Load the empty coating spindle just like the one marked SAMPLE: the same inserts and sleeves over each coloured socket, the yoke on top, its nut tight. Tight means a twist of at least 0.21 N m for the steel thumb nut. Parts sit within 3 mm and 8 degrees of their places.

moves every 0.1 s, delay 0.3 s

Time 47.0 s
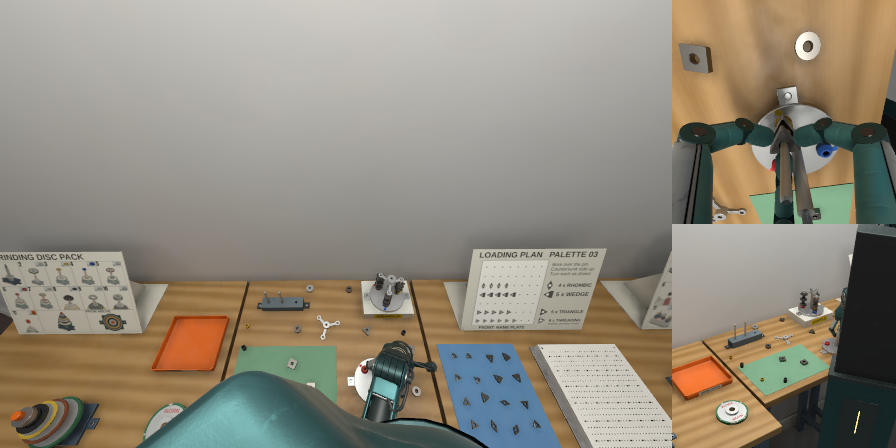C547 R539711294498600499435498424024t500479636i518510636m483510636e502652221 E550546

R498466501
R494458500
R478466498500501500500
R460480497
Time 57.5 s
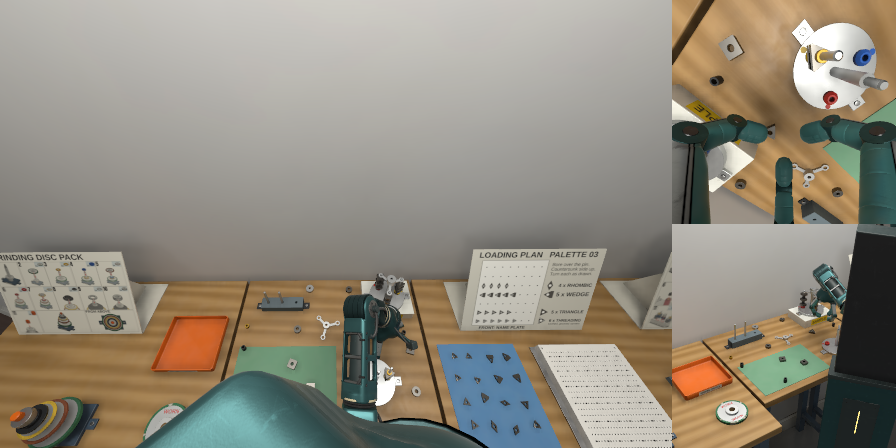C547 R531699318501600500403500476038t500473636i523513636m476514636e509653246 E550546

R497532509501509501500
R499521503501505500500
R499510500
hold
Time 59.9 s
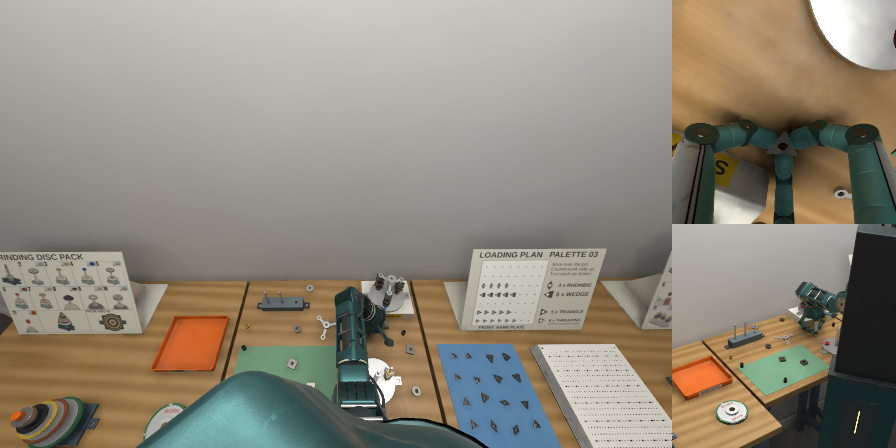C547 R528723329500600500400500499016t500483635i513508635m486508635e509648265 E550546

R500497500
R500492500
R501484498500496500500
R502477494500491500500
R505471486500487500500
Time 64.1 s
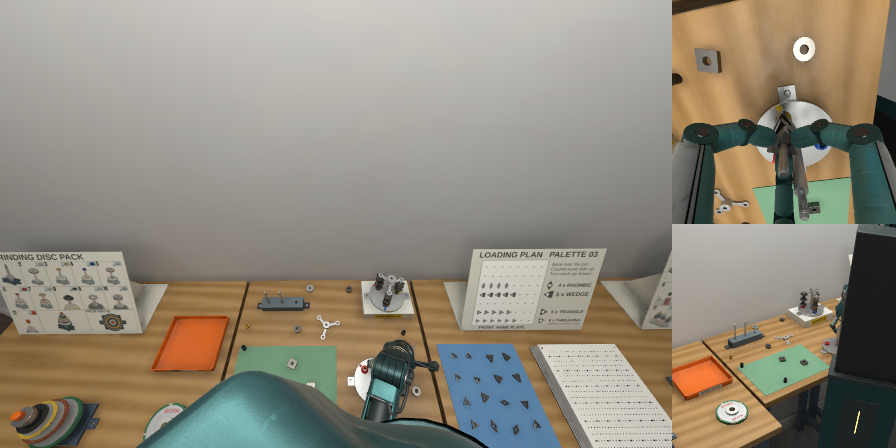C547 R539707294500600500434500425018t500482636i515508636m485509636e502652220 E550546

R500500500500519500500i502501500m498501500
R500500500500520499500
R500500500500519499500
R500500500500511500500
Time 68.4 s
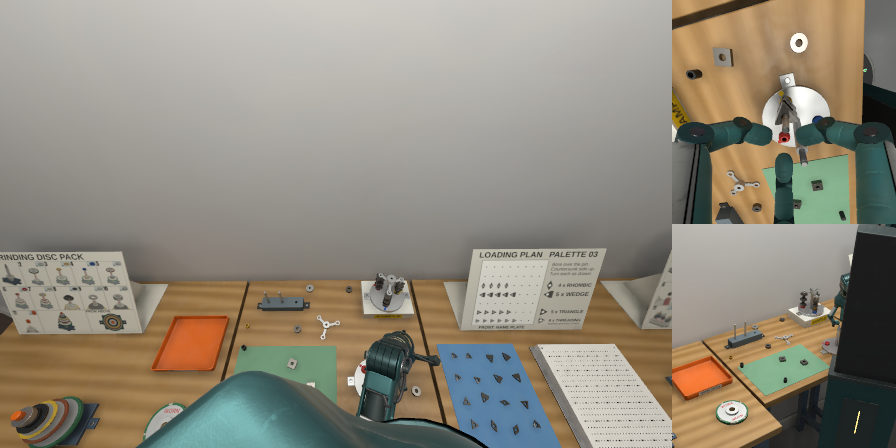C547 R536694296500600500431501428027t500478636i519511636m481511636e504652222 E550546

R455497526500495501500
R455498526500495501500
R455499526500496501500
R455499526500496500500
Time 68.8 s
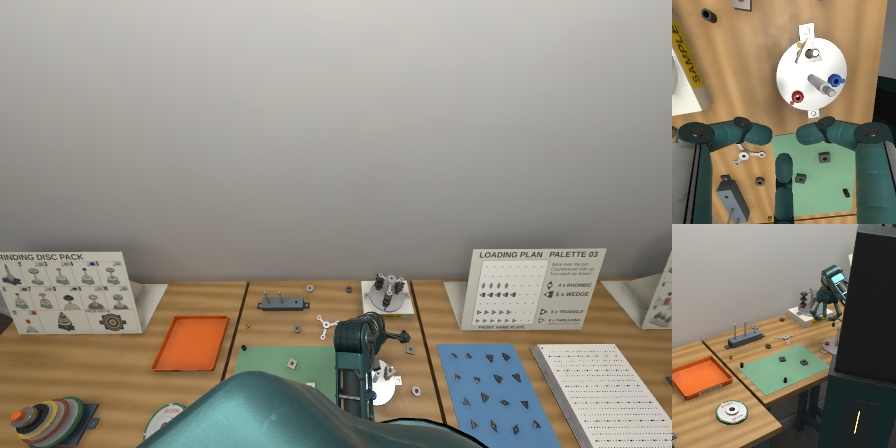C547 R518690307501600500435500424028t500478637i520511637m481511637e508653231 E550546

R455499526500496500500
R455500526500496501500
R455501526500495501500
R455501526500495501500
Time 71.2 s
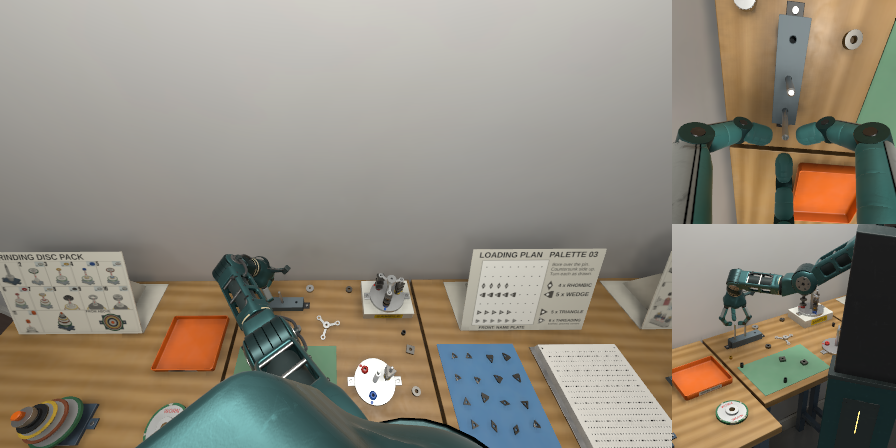C547 R441697355500600500457500410027t500479637i519511637m481511637e471625287 E550546

Rt500504500i495497500m505497500
Rt500504500i495497500m505497500
Rt500504500i495497500m505497500
Rt500505500i495497500m505497500
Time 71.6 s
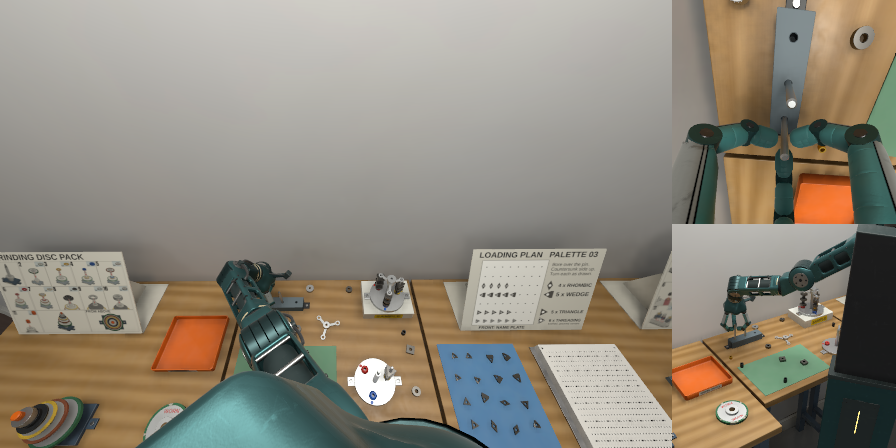C547 R441703355500600500457500410013t500485637i513507637m487507637e469622288 E550546

Rt500501498i498499497m502499497
Rt500502497i495497495m505497495
Rt500504495i493496492m507496492
Ri493496495m507496495
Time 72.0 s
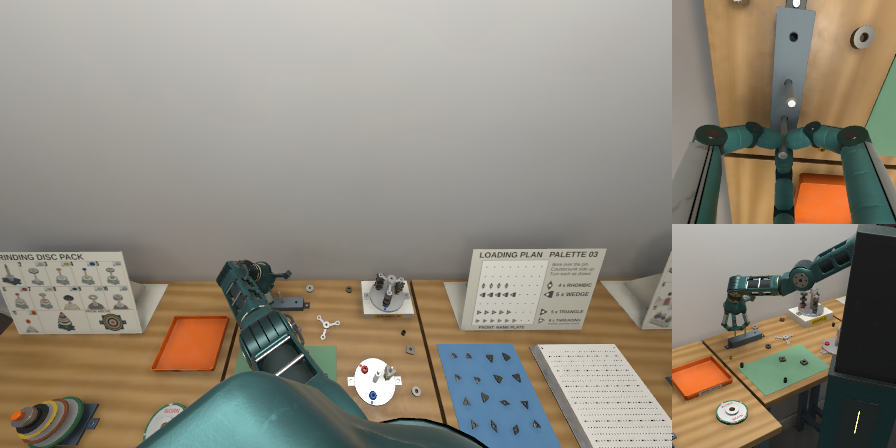C547 R441702355500600500457500410004t500489638i509505638m491505638e469622289 E550546

Rt500504497
Rt500504498
hold
hold
R500496501
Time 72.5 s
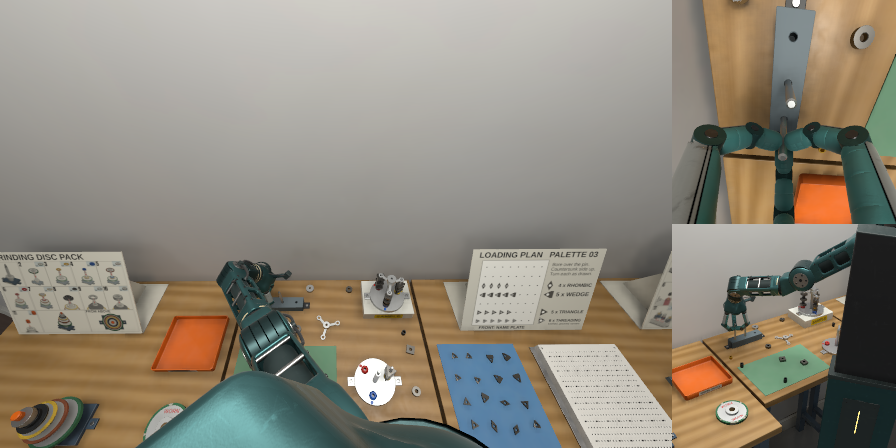C547 R441703355500600500457500410003t500489635i508505636m492505636e469622288 E550546

R500491501
R500483500
R503477498
R515479490500502500500
R528485482500504500500
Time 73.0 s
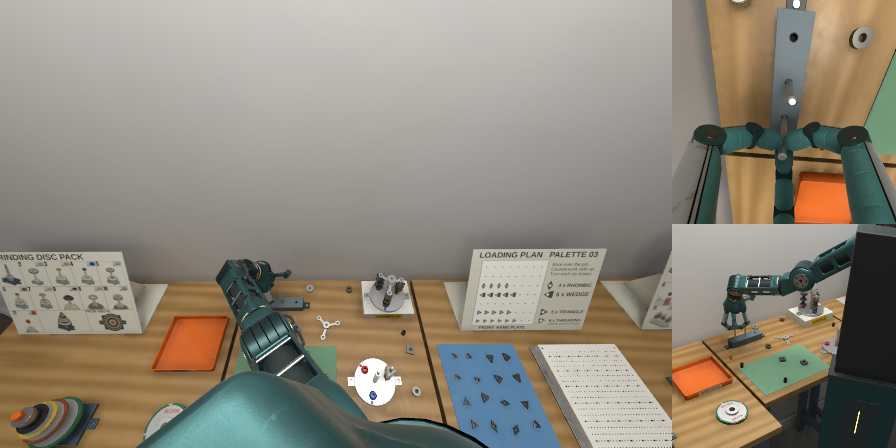C547 R441701355500600500457500410004t500489636i508505636m492505636e470623288 E550546

R538491475499505500500
R542495472499506500500
R545498471500507500500
R545499471500507499500
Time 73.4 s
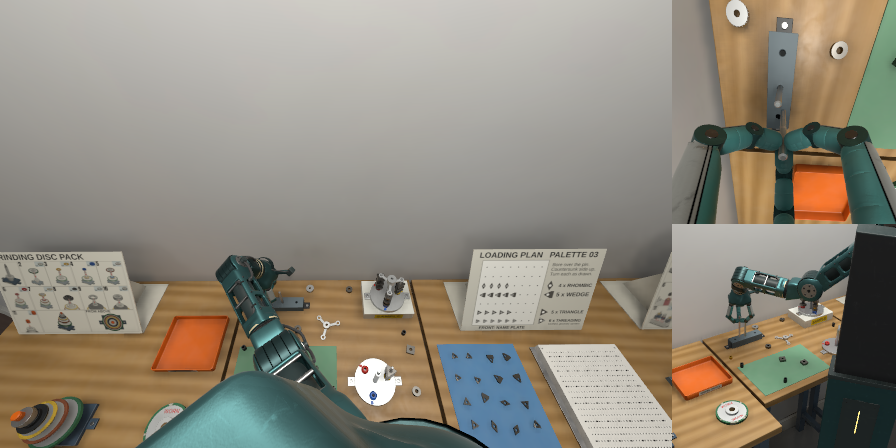C547 R445693352500600501455500411003t500489636i508505636m492505636e477633281 E550546

R545499471499507499500
R545500471499507499500
R546500471499507499500
R545500472499507500500
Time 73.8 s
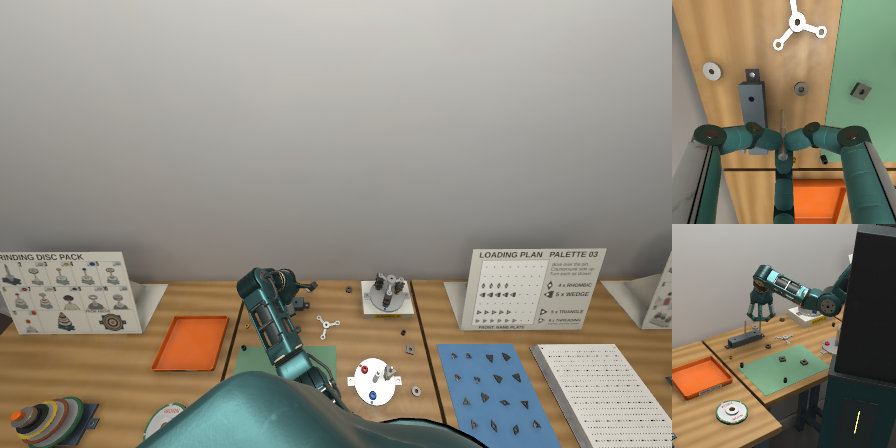C547 R464691339499600501446500416003t500489636i508505636m492505636e489645267 E550546

R545501472500507500500
R544502471500507499500
R544502471499507499500
R544502471499507499500
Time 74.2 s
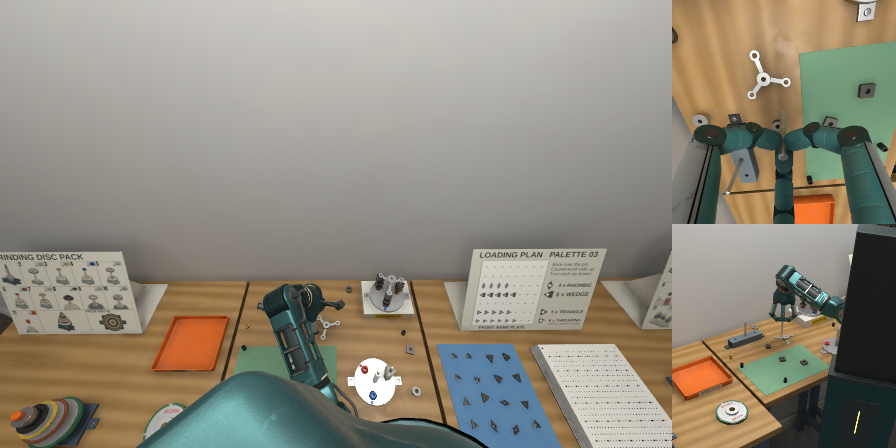C547 R483690326499600500438500422003t500489636i508505636m492505636e499651254 E550546

R544503471500507499500
R544504472500507500500
R541505474500506500500
R534505478500505499500
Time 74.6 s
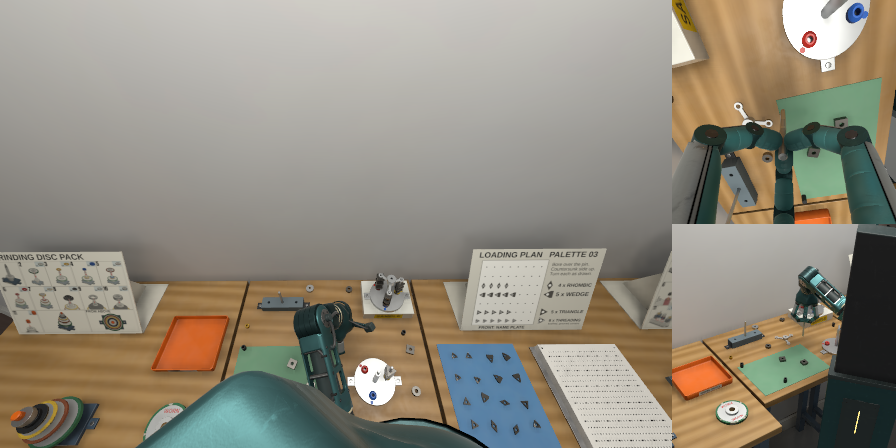C547 R502691313500600500430500429003t500489636i508505636m492505636e507653239 E550546

R523507485500504499500
R513508492
R505507496
hold
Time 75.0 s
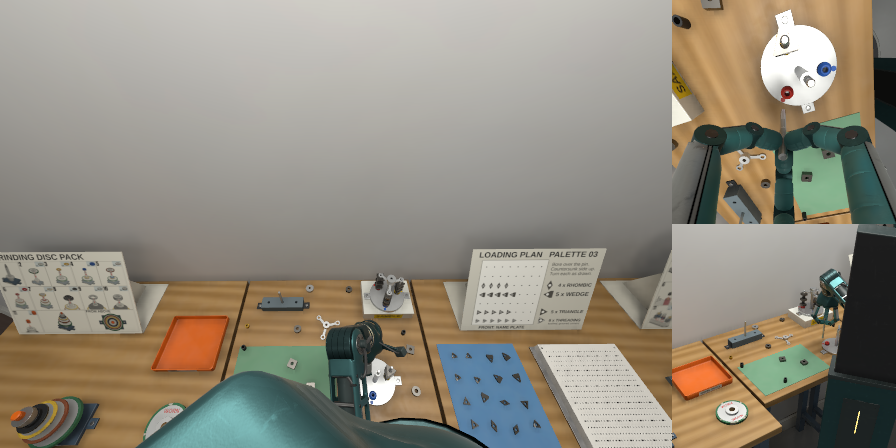C547 R519693301499600500424500435003t500489636i508505636m492505636e508653226 E550546

R500500500500500499500
hold
hold
R500502501
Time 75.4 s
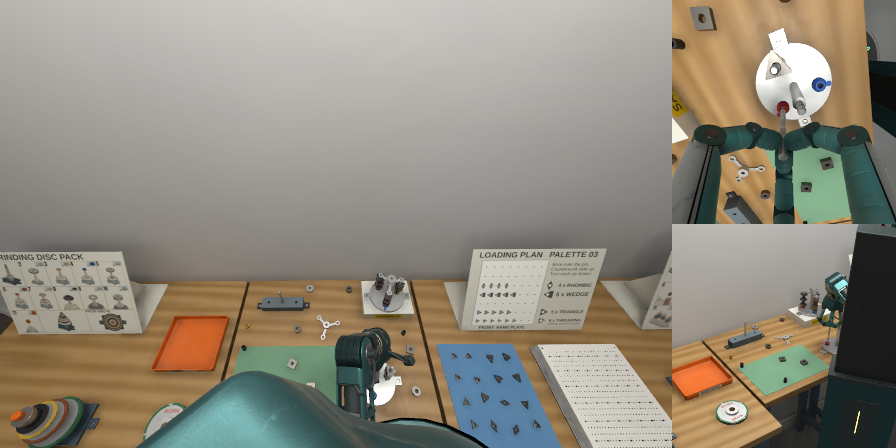C547 R523696299500600500422500437003t500489636i508505636m492505636e508653223 E550546

R499505501
R498507500
R499508499
R500509499
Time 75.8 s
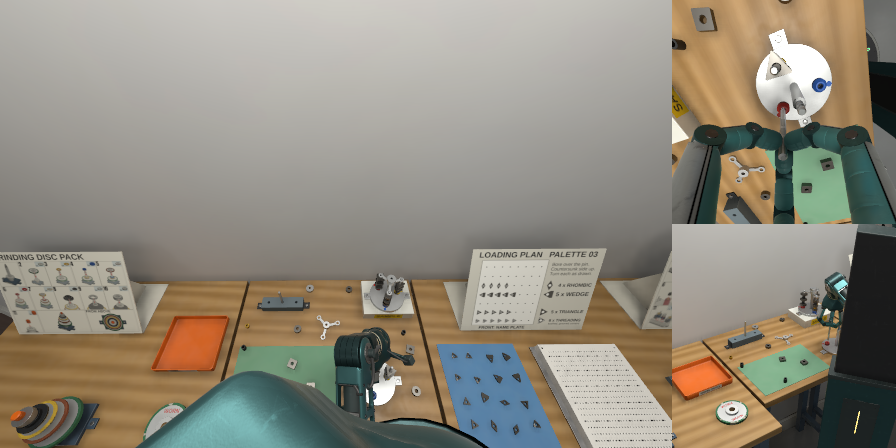C547 R523696299500600500422500437003t500489636i508505636m492505636e508653223 E550546

R500511500
R500510500
R500507500
hold
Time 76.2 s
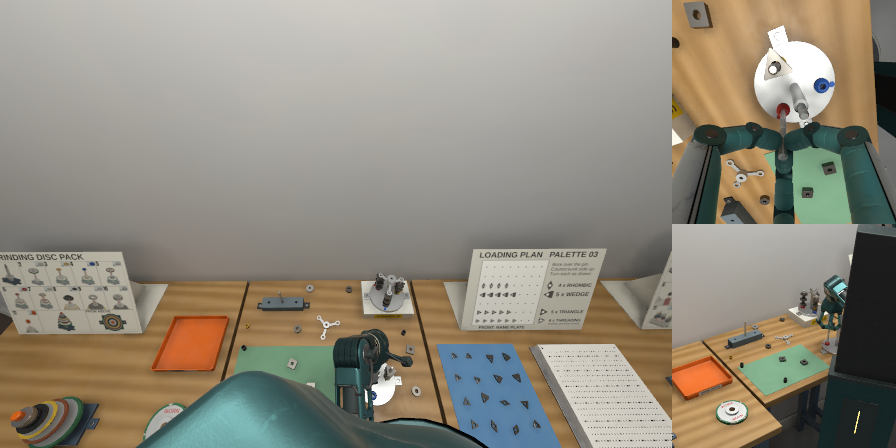C547 R522699299500600500422500437003t500489636i508505636m492505636e508652222 E550546

hold
R500500500
hold
Ri495496496m505496496
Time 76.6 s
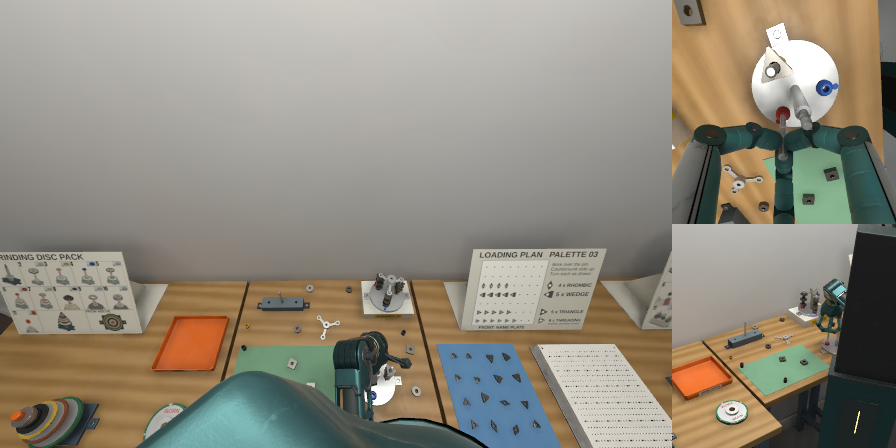C547 R522702299500600500422500437003t500489636i508505636m492505636e508652222 E550546

Rt500502499i498498498m502498498
R500501500t500499500i500500501m500500501
Ri501500500m499500500
Rt500498500i501501500m499501500
Rt500498500i502501499m498501499
R500499500t500496499i504502499m496502499
R500492500t500491500i509505500m491505500
R500483500t500486502i513507500m487508500
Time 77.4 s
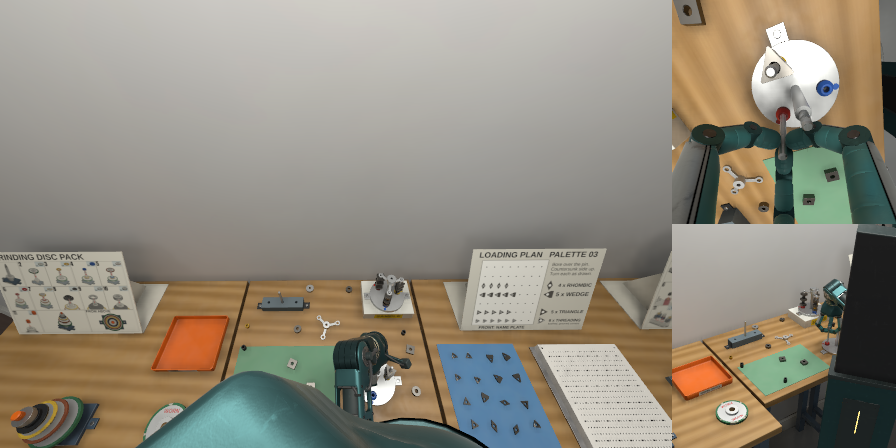C547 R522703299500600500422500437007t500487636i510506637m490505637e508652222 E550546

R491478497t500485501i514508500m486508500
R478478494499499500500t500491501
R465488491499498500500
R456503489500497500500t500500499
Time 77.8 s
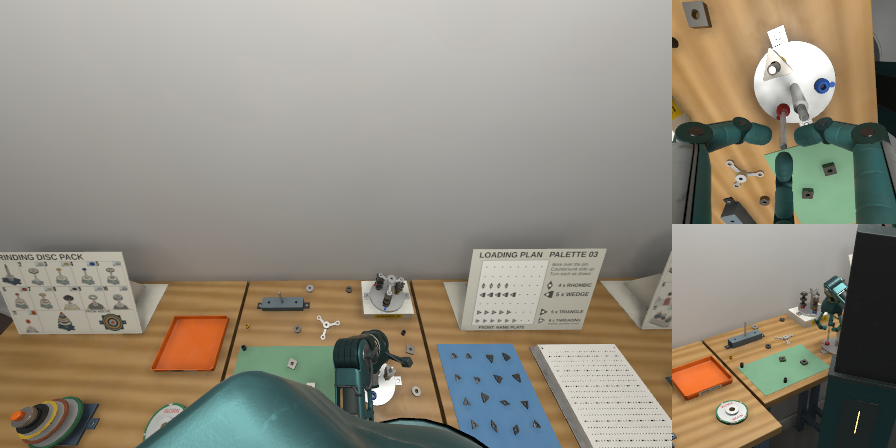C547 R522698299500600500422501437031t500475637i520511636m480511636e508652222 E550546

R453515487500497501500
R454521487499498501500
R456526488499498501500
R458530489500497501500
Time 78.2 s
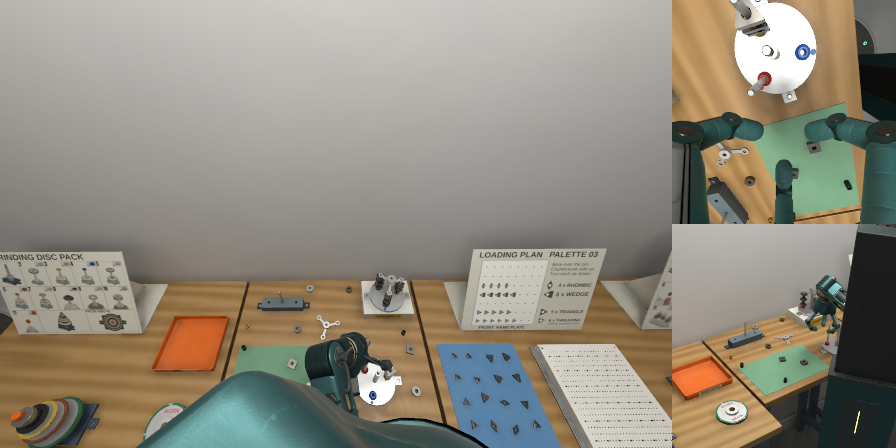C547 R506695295501600501425501434046t500469637i527516636m473516636e512652222 E550546

R465533490500497501500
R473533493500498501500
R484529496
R493521498500499501500
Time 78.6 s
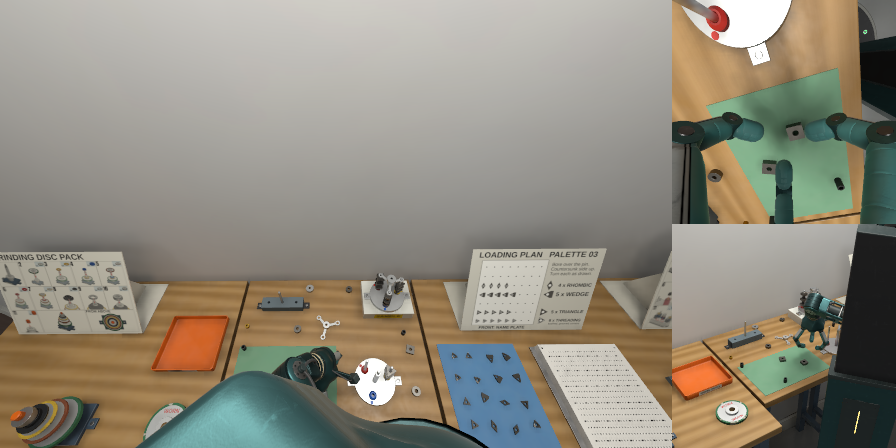C547 R488707290501600500427501432046t500469636i527516636m473516636e515653225 E550546

R498512500
hold
hold
R500506500t500499500i499500500m501500500
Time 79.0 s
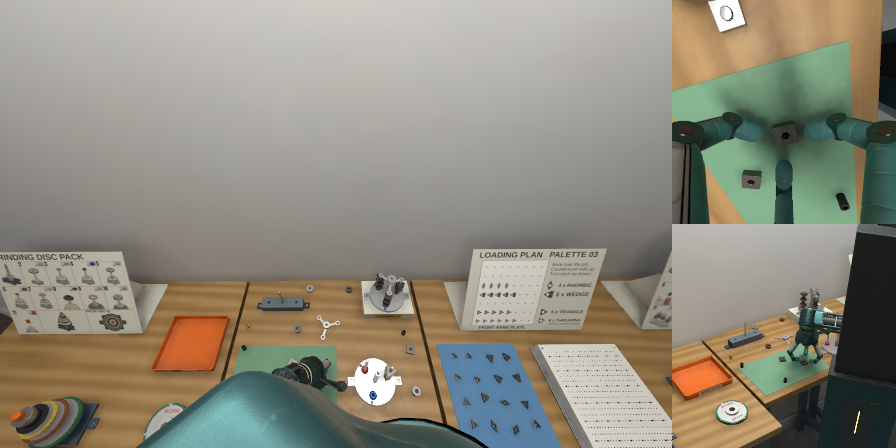C547 R482718289500600500428501430046t500469636i527516636m473516636e514653229 E550546

R501513500t500503500i496498500m504498500
R501511500
R500504500t500504500i496498500m504498500
Rt500505500i496498500m504498500
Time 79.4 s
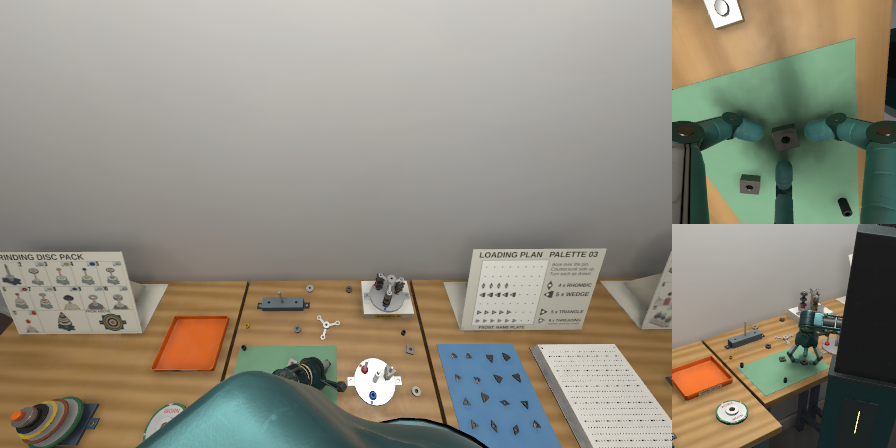C547 R482720289500600500428500430046t500469636i527516636m473515636e514653229 E550546

Ri496498500m504498500
Rt500503500i496498500m504498500
Rt500503500i496498500m504498500
Rt500503500i496498500m504498500
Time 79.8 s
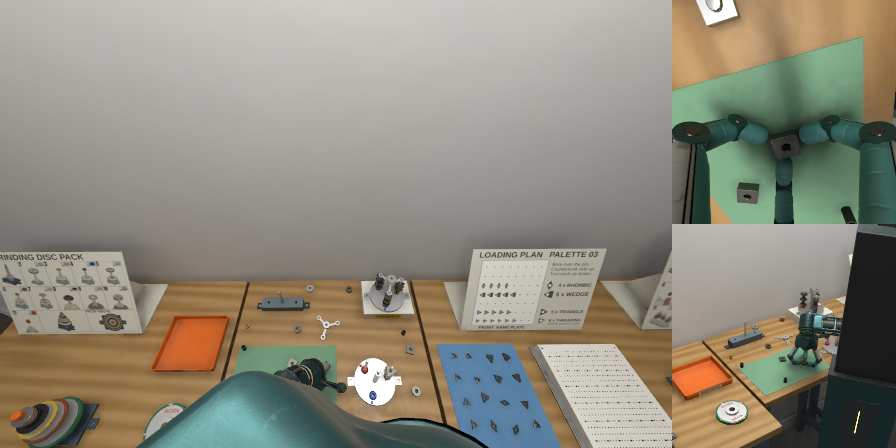C547 R482722289500600500428500430034t500475636i522513636m478513636e514653229 E550546

Rt500503500i501500500m499500500
Rt500500499i498499499m502499499
Rt500502498i495497497m506497497
Rt500504497i491495495m509495495
Rt500505497i491495495m509495495
R500500500
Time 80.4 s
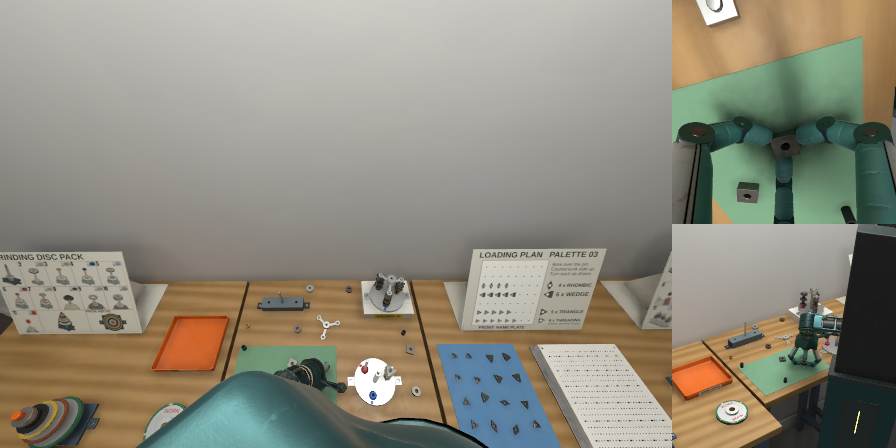C547 R482722289500600500428500430028t500478636i519511637m481511637e514653229 E550546

hold
hold
R500497500
R500492500
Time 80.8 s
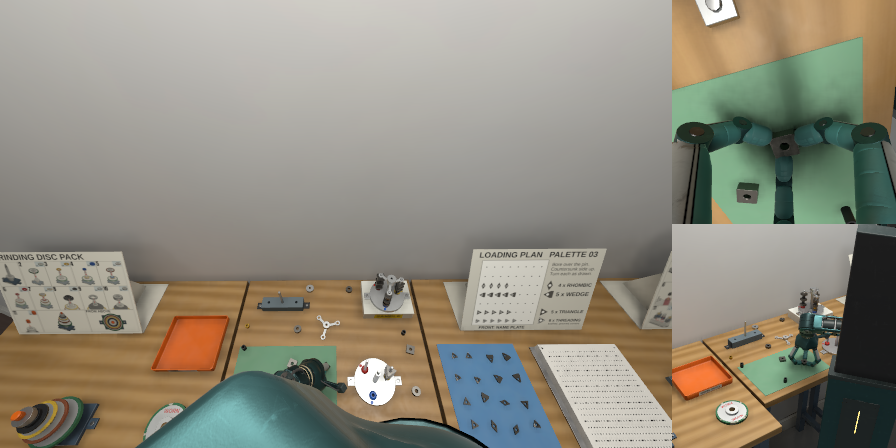C547 R482722289500600500428500430026t500478636i518510636m482510636e514653229 E550546

R502486501
R506480502
R515472504
R524466506
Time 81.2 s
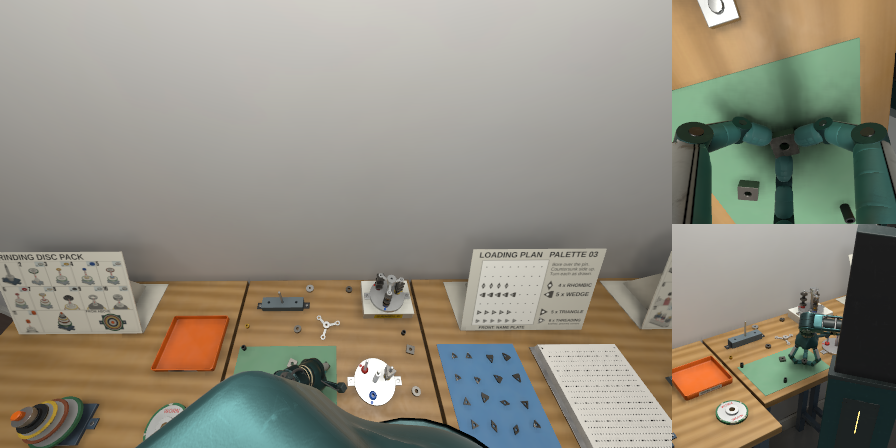C547 R482720289500600500428500430025t500478636i518510636m483510636e514653229 E550546

R532466508
R536469510
R539472511
R540474512500501499500
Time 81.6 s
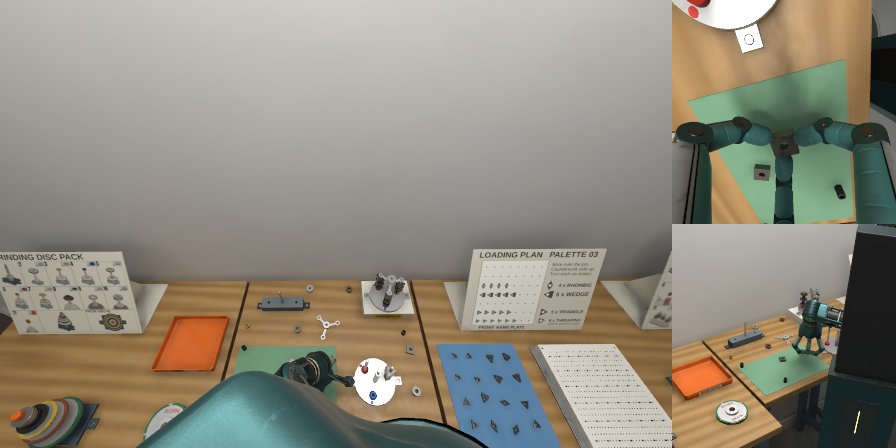C547 R488709290500600500428500430025t500478636i518510636m483510636e516653225 E550546

R541477512
R541480512
R537485511
R531490509
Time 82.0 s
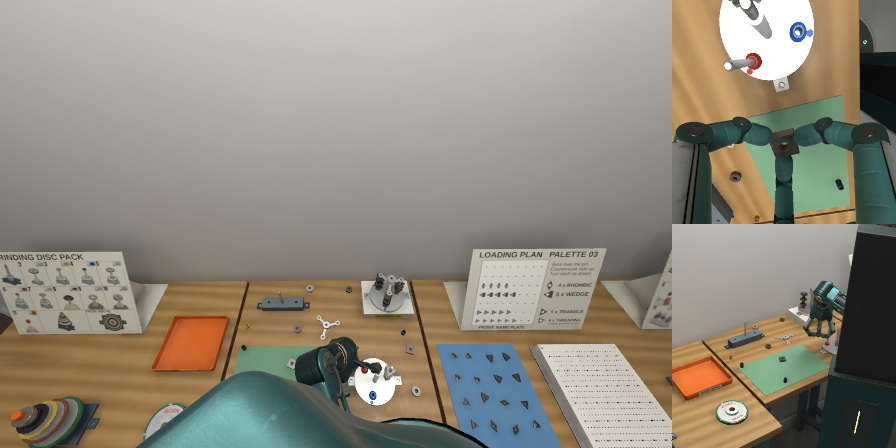C547 R504697294499600500428500431025t500478636i518510636m483510636e513652221 E550546

R520498505
R510504503
R503505501
hold
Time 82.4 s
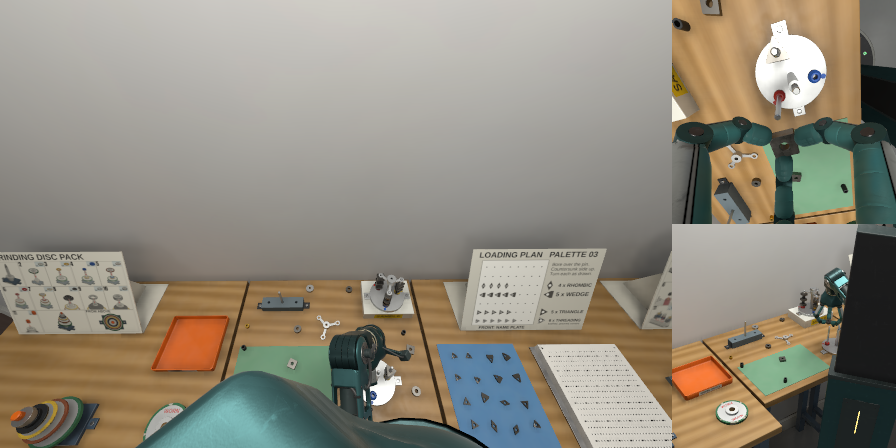C547 R520690298500600500428500431025t500478636i518510636m483510636e508653223 E550546

Ri493495495m507495495
hold
R500501500i493494495m507495495
R500507500498500502500i493494495m507494495
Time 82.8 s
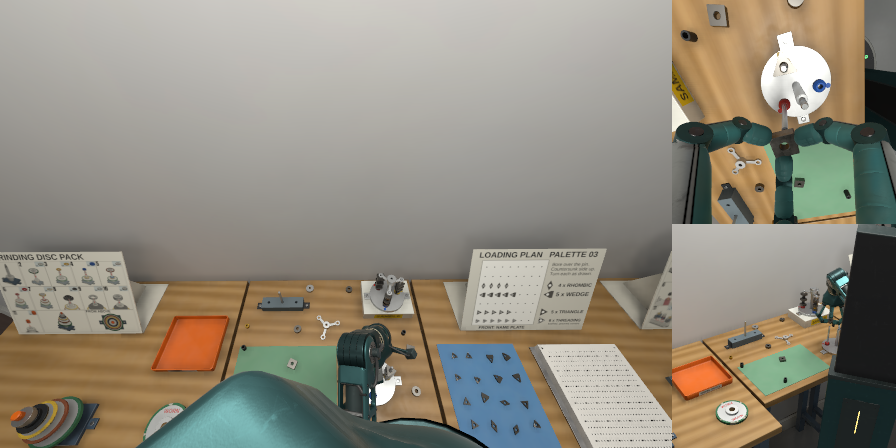C547 R523691299500600500428500431025t500478636i518510636m483510636e508653224 E550546

R500514500497500503500i493494495m507494495
R500515500498500502500i493494495m507494495
R500513500499500501500i493494495m507494495
R500514500i493494495m507494495
R500518500t500505498i493494495m507494495
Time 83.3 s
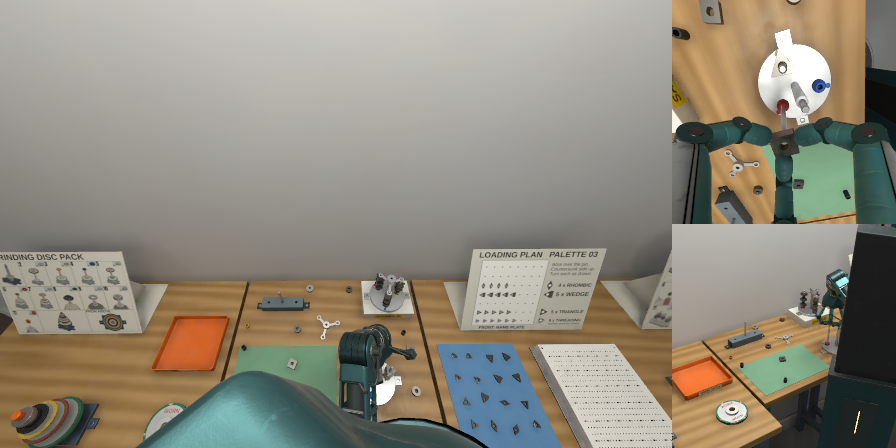C547 R523694299498600498428497431025t500478636i518510636m483510636e507653224 E550546

R500526499i493494495m507494495
R500532499i493494495m507494495
R500530500i493494495m507494495
R500522500i493494495m507494495
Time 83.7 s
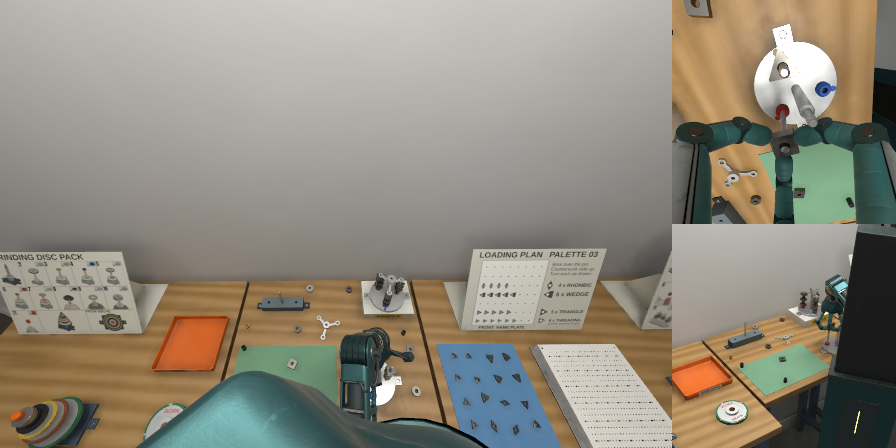C547 R523701299497600497428496431025t500478636i518510636m483510636e507653224 E550546

R500514500i494494495m507494495
R500509500i494494495m507494495
Ri494494495m507494495
R500501500i494494495m507494495
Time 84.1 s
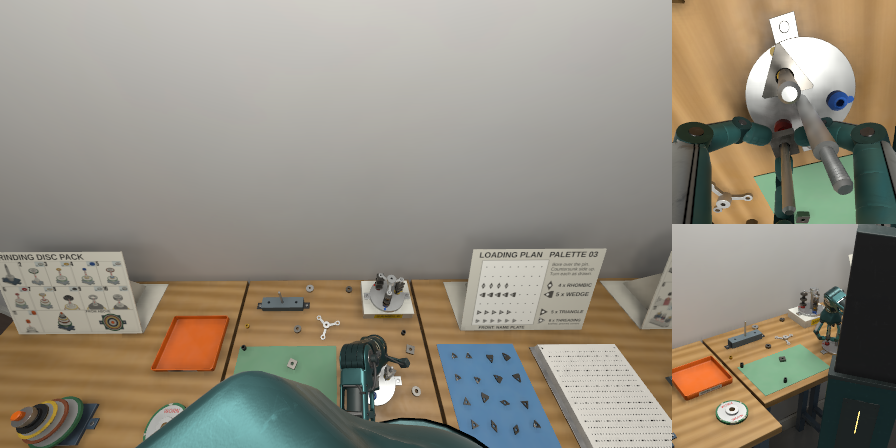C547 R523713299497600497428495431025t500477636i518510636m483510636e507653223 E550546

Ri494494495m507494495
Ri494494495m507494495
Rt500504498i495495496m505495496
R500500500t500501500i498498499m502498499
R500501500t500499500i501500500m499500500
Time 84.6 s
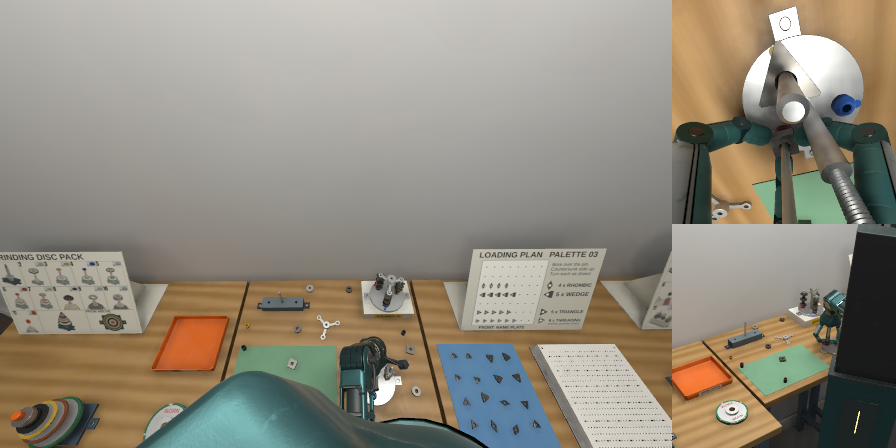C547 R523716299497600497428496431025t500477636i518510636m483510636e507653223 E550546

Rt500499500i501501500m499501500
Rt500498500i502501500m498501500
Rt500498500i502501500m498501500
R500497500t500496500i503502500m497502500
R500489499502500498500t500498500i504502500m496502500
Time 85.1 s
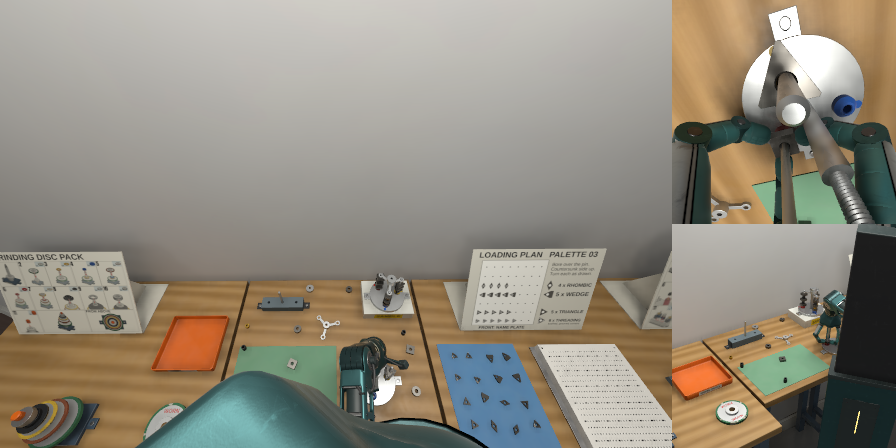C547 R523716299497600497428496431028t500476636i519511636m482511637e507653223 E550546

R500480499503500497500
R499467500
R498457500
R490457497500499500500
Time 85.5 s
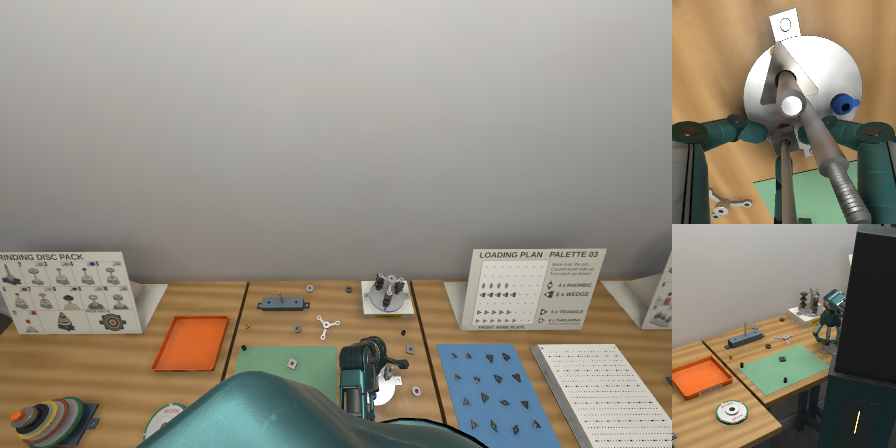C547 R523714299498600498428497431035t500473636i522513636m478512637e507652222 E550546

R480465493
R467481489499498500500
R456495485499497500500
R450504483500497500500
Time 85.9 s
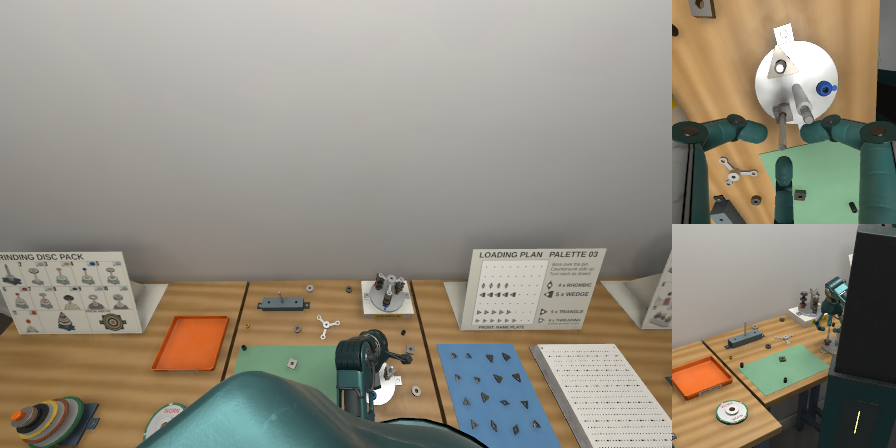C547 R521698299500600500428500431037t500473636i523514637m477513637e508652221 E550546

R450508483500497501500
R451511483499497501500
R451512484499497501500
R450513484499497501500
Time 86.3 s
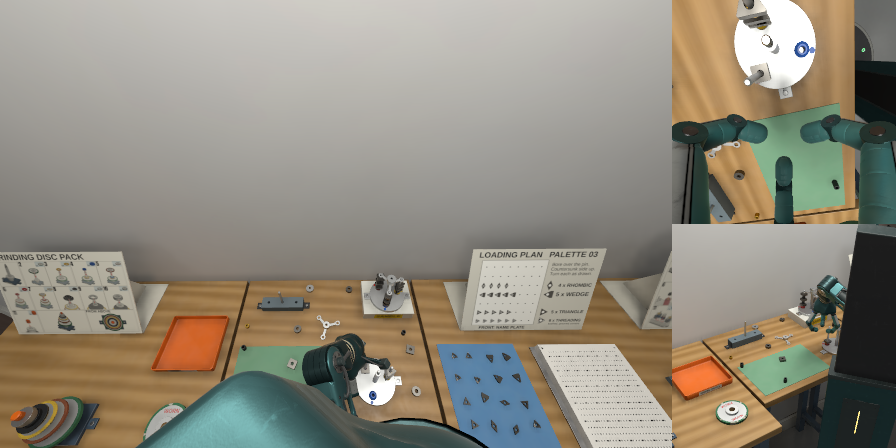C547 R504694293501600501431501428038t500473636i523514637m477513637e514652220 E550546

R451514484499497501500
R451516484499496501500
R451517484499496501500
R452518484499497500500
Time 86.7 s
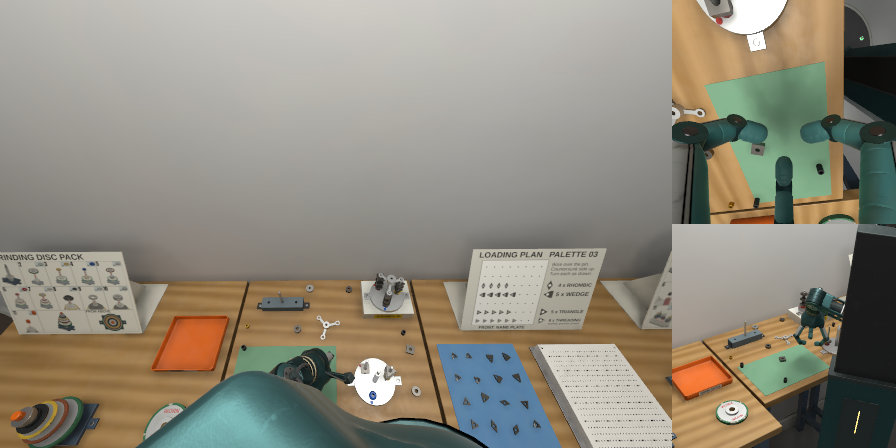C547 R482698287501600501434501425038t500473636i523514637m477513637e516653227 E550546

R454520485499497500500
R459521487500497501500
R467521489500498501500
R480519493499498501500
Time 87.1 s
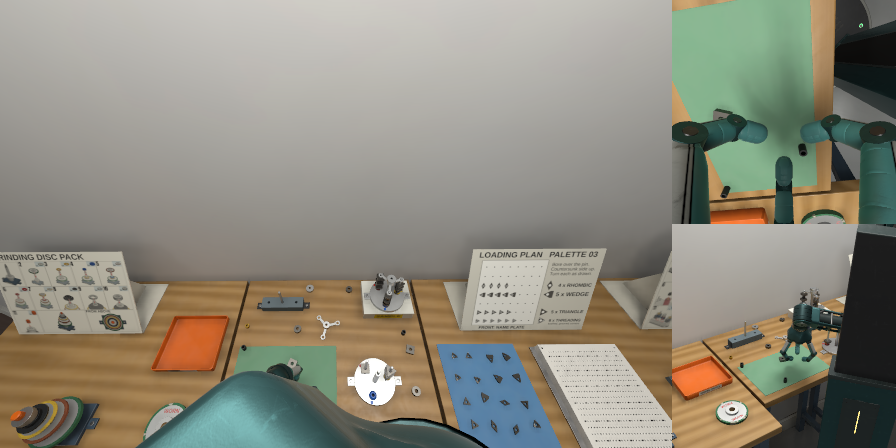C547 R462705280501600500438501422038t500473636i523514637m477513637e508653235 E550546

R491515497
R497508499
hold
hold
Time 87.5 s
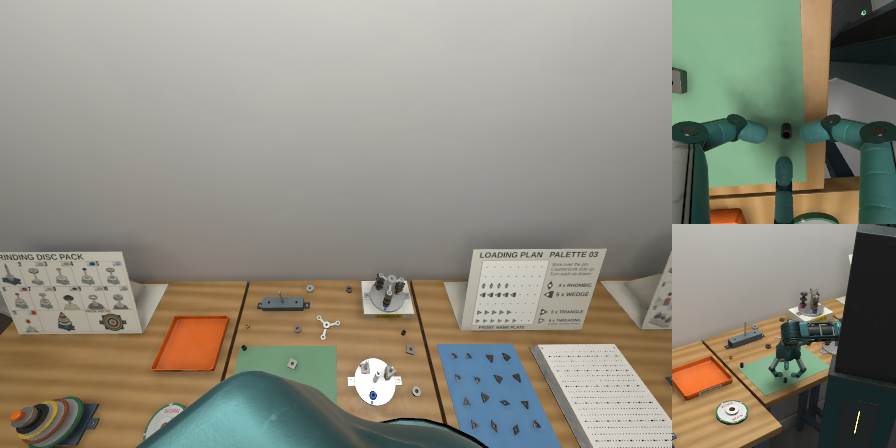C547 R448714276501600500441501420038t500473636i523514637m477513637e499653239 E550546

R501509500t500504500i498499500m503498500
R501516500t500506500i496497500m505497500
R501514500
R500507500t500504500i496497500m505497500
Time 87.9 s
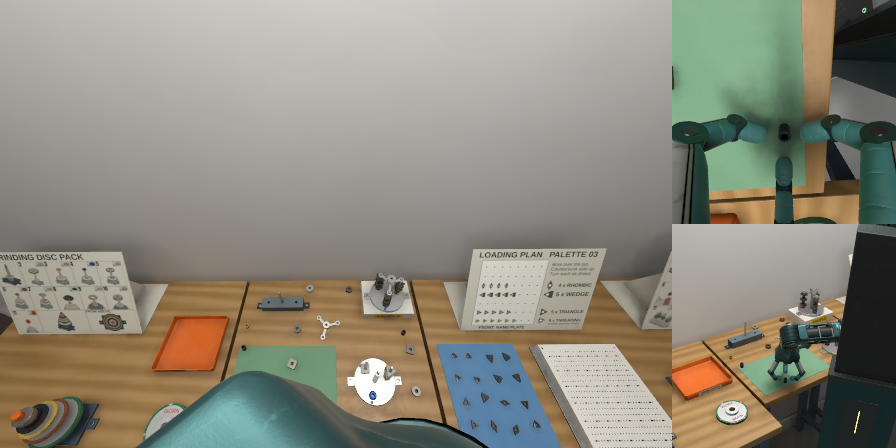C547 R447716276500600500441500419038t500473636i523514637m477513637e498653239 E550546

Ri496497500m505497500
Rt500503500i496497500m505497500
Rt500503500i496497500m505497500
Rt500504500i496497500m505497500
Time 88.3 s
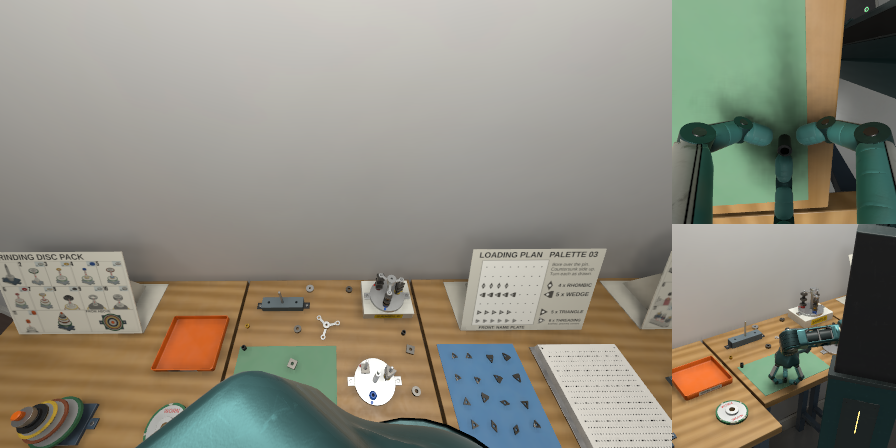C547 R447721276500600499441500419026t500479636i519511637m482511637e498653239 E550546

Rt500504500i496497500m505497500
Rt500504500i495497500m505497499
Rt500504500i498499500m503498499
Rt500501499i498499498m503498498
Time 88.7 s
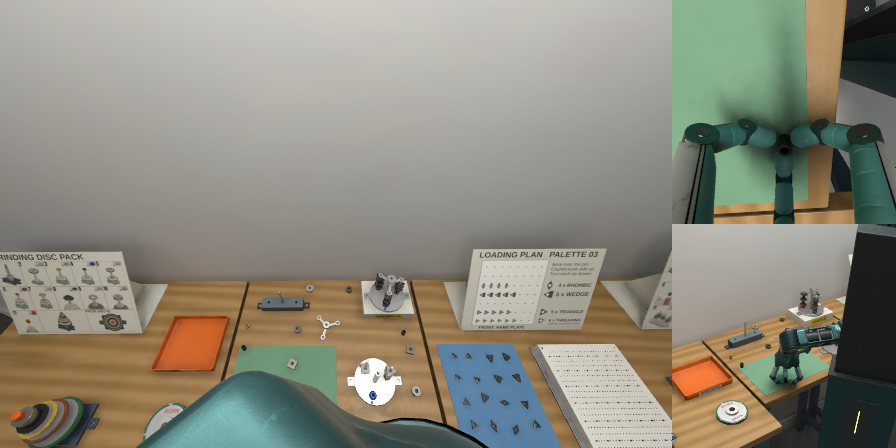C547 R447721276500600500441500419015t500483636i514508637m488507637e498653239 E550546

Rt500502497i495497495m505497495
Rt500504496i492496494m508496494
Ri493496495
Rm506497496
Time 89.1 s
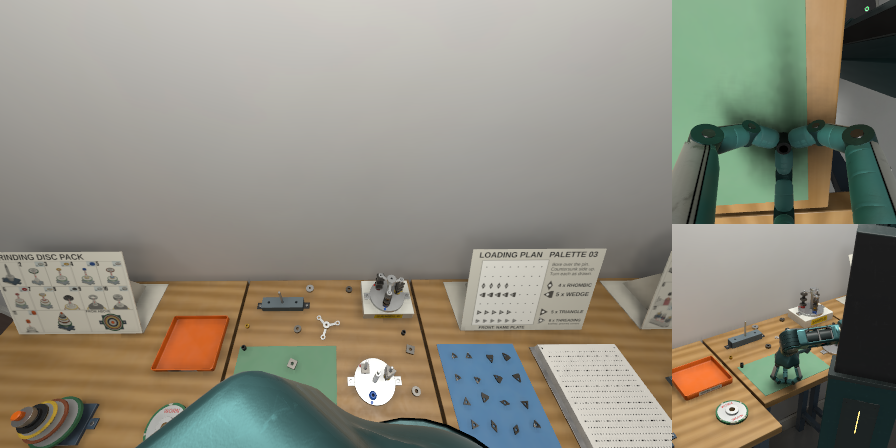C547 R447721276500600500441500419010t500485637i512507637m490506638e498653239 E550546

hold
hold
R500496500
R501490500
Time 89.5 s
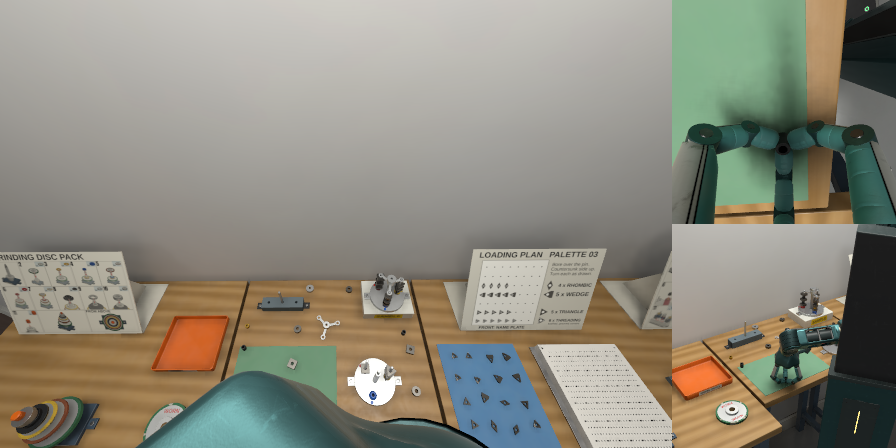C547 R447721276500600500441500419009t500485636i511507636m491505636e498653239 E550546

R506483502500501500500
R513478504500503500500
R525474508500504500500
R537473512500504500500
